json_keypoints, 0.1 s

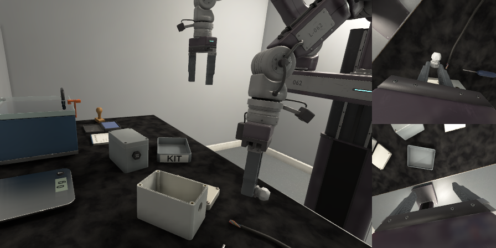R 447 -311 1112, -1 2 -100, -4 -100 -2, 110. L 561 75 920, 13 7 -99, 84 53 15, 25. Camera 907 354 1176, -51 -82 -28, -86 51 6
{"right": {"points": [447.6, -313.0, 1232.0, 449.3, -246.2, 1113.1, 444.1, -376.0, 1111.0]}, "left": {"points": [545.9, 66.4, 1038.7, 580.0, 87.2, 923.3, 542.4, 63.5, 916.7]}}

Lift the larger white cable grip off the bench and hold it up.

{"right": {"points": [453.1, -316.5, 1224.3, 465.3, -244.6, 1110.6, 431.2, -363.3, 1099.5]}, "left": {"points": [550.0, 62.1, 1042.7, 568.6, 71.3, 924.1, 553.0, 58.9, 922.4]}}
